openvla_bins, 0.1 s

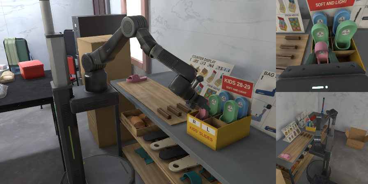R 319 74 1122, 65 43 63, 55 30 -78, 41. Base. Camera 621, -4 -94 -35

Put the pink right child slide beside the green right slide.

128 128 128 128 128 128 177 128 128 128
